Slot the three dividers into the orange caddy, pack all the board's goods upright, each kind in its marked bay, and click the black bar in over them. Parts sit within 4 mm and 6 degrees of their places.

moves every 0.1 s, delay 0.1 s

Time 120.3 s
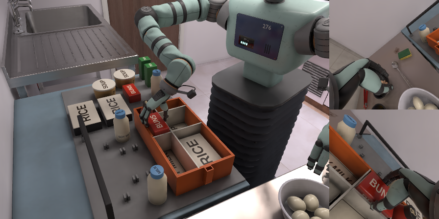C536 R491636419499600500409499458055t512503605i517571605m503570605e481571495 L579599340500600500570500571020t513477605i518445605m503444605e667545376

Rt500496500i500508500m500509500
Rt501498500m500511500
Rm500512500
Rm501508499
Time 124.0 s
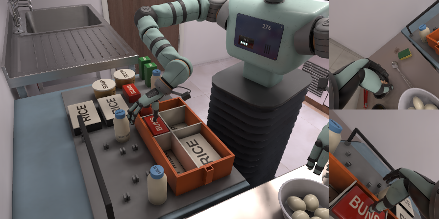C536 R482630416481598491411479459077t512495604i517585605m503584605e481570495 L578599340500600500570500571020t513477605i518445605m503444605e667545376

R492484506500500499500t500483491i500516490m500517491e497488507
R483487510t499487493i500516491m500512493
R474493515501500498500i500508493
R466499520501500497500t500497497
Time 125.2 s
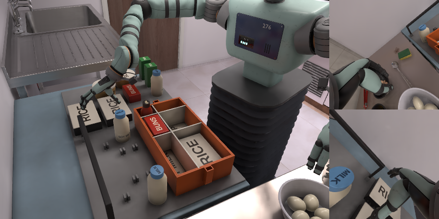C536 R436635441492600497410491458081t513475595i518604595m503604596e475569522 L578600340500600500570500571020t513477605i518445605m503444605e667545376

R462516521
R471513517500500499500
R481508512
R489504507500500500500
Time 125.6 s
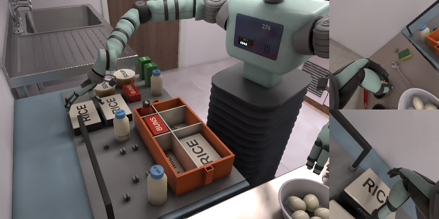C536 R421642449495600498410495457081t513475595i518604595m503604596e475573523 L578599340500600500570500571020t513477605i518445605m503444605e667545376

hold
R500499501
hold
hold
hold
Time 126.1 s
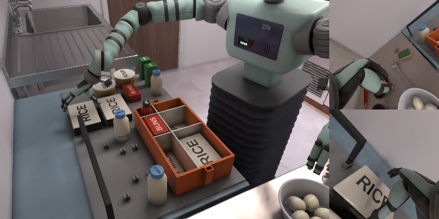C536 R419643450495600498410495457081t513475595i518604595m503604596e475574523 L578599340500600500570500571020t513477605i518445605m503444605e667545376

hold
R501499501
hold
R501499500
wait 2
R501501502t500503502i500498502m500497502
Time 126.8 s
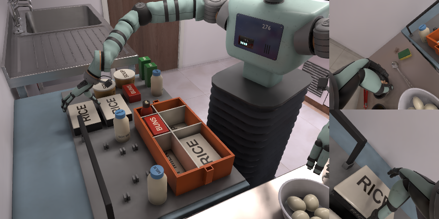C536 R419643450495600498410495457081t513475595i518604595m503604596e475574522 L578599340500600500570500571020t513477605i518445605m503444605e667545376

R501504502500500499500t500502501i500499500m500499500
R500508502t500507504i500495502m500497501
R500511501t500501501i500499501m501500500
R501513501t500504502i500496502m500498501
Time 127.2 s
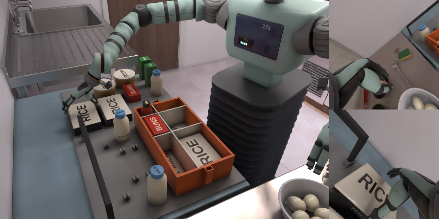C536 R419647450496600498410496457081t513480598i517600597m503601597e475576522 L578599340500600500570500571020t513477605i518445605m503444605e667545376

R501513501t500509504i500493504m500496502
R501509501t500499499i500500501m500500501
R500505501t500501500i500500501m499500500
Rt500496498i500503499m500502500
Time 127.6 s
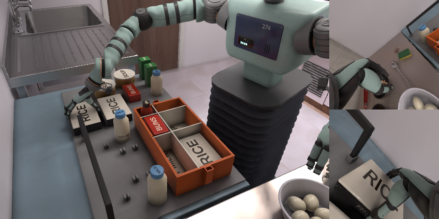C536 R419652450496600498410496457081t513480598i517599598m503600599e476579520 L578599340500600500570500571020t513477605i518445605m503444605e667545376

hold
R501499501t500497499
Ri500500499
Rt500502501i500494503m500497502
Rt500506503i500493504m500494503
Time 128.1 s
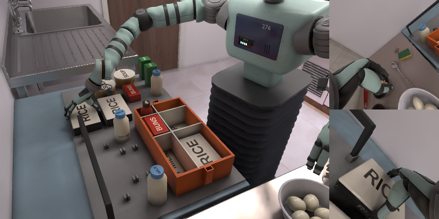C536 R419652450496600498410496457081t513477597i518600598m503601599e476580520 L578599340500600500570500571020t513477605i518445605m503445605e667545376

Ri500495503m500494503
Rt500502501i500501499m500495503
Rt500503501i500495502m500499500
Rt501513505i500488505m500495501
Rt501524507i500480506m500491501
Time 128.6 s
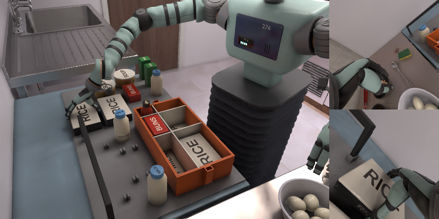C536 R419652450496600498410495457081t513482599i518597600m504596602e476580520 L578599340500600500570500571020t513477605i518445605m503444605e667545376

Rt501527507i500479506m500490502
Ri499478506m500489502
Rt501527506
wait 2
R501498501
R501496501
R501493501
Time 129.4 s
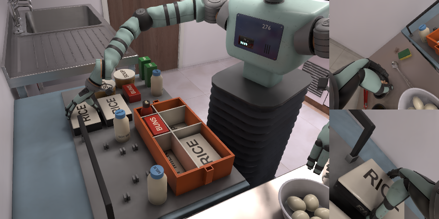C536 R419652450496600498410495457081t513484600i518596600m504595602e476579521 L578599340500600500570500571020t513477605i518445605m503444605e667545376

R500487501
R501473501e498484501
R501460501
R501453501
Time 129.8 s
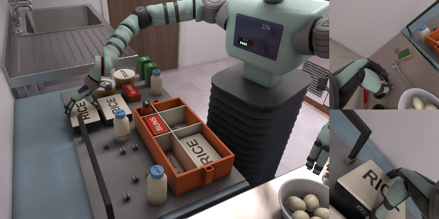C536 R418645450496600498410495457081t513483600i518596600m503595602e475573523 L578599340500600500570500571020t513477605i518445605m503444605e667544376

R502451501
R503452499
R506456497t499525506
R512463495
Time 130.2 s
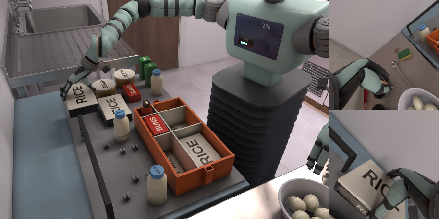C536 R419625450496600498410495457081t513483600i518596600m503595602e475564526 L578599340500600500570500571020t513477605i518445605m503444605e667544376

R518469493
R525477489e501485496
R531483486
R536489483
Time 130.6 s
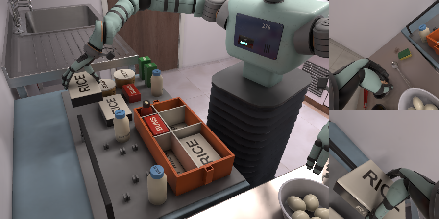C536 R428615445496600498410495457081t512482599i518595601m503595602e475557526 L578599341500600500570500571020t513477605i518445605m503444605e667545376

R540494481
R542496481
R543497481
R543497481
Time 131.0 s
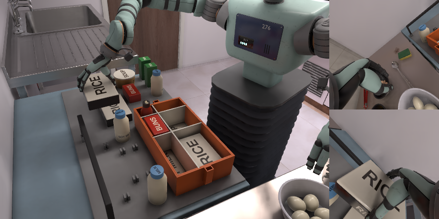C536 R445613437496600498410495458081t512482599i518595601m503595602e476555521 L578599340500600500570500571020t513477605i518445605m503444605e667545376

R543498481
R542499481
R542499481e506495471
R542500481
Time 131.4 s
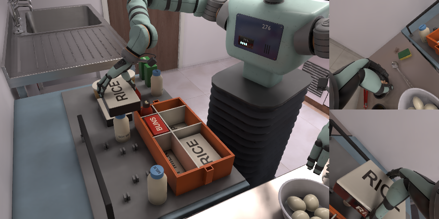C536 R464614428496600498410495458081t512482599i518595601m503595602e477554510 L578599340500600500570500571020t513477605i518445605m503444605e667545376

R542500481
R542502482
R542503482
R541503482
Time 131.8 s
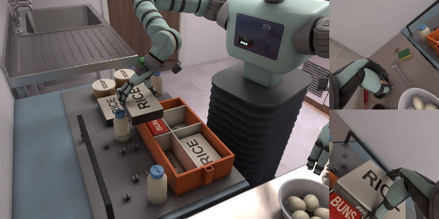C536 R482615419496600498410495458081t512482599i518595601m503595602e482553497 L578600340500600500570500571020t513477605i518445605m503444605e667545376

R541503482
R541504482
R541505482
R541505482
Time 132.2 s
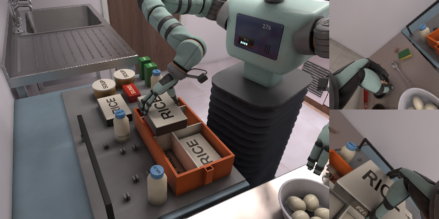C536 R501618410496600498410495458081t512482599i518595601m503595602e490553482 L578600340500600500570500571020t513477605i518445605m503444605e667545376

R541504482
R538505484
R534505486
R528505489
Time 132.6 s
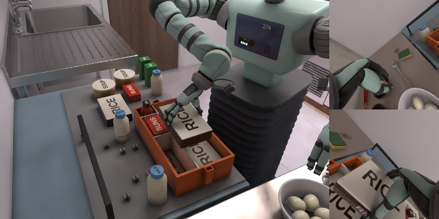C536 R518622401496600498410495458081t512482599i518595601m503595602e501555469 L578600340500600500570500571020t513477605i518445605m503445605e667545376

R522505491
R516505494
R511505497
R505505500t501526506
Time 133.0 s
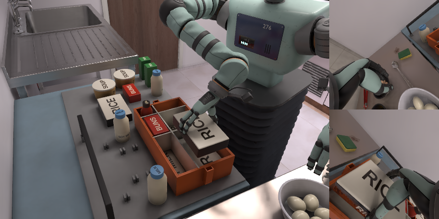C536 R527625397496600498410495458081t512482599i518595601m503595602e507558464 L578600340500600500570500571020t513477605i518445605m503444605e667545376

R501504501
R500503501
R500501502
hold
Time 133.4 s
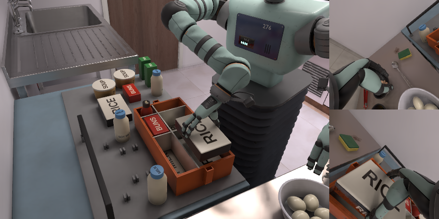C536 R527628397496600498410496457081t513482599i518595601m503595602e507559463 L578599340500600500570500571020t513477605i518445605m503444605e667545376

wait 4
R500497502
hold
hold
hold
R500498502498500499500
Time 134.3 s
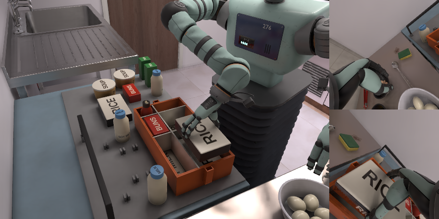C536 R527628397496600498410495457081t513482599i518595601m503595602e507559464 L578600340500600500570500571020t513477605i518445605m503445605e667545376

R500500502497500499500
R500503502496500499500
R500508502
R500511502
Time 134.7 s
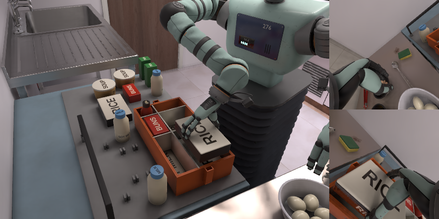C536 R527630397497600494410495458081t513482599i518595601m503595602e506561464 L578599340500600500570500571020t513477605i518445605m503444605e667545376

R500510501499500500500
R501509502
R501506502
R500502502
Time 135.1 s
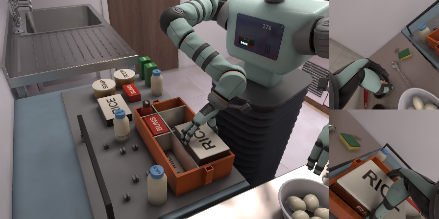C536 R527636397497600493410495458081t513482599i518595601m503595602e506565464 L578600340500600500570500571020t513477605i518445605m503444605e667545376

hold
hold
hold
R500499501t500512504i499490503m501495501
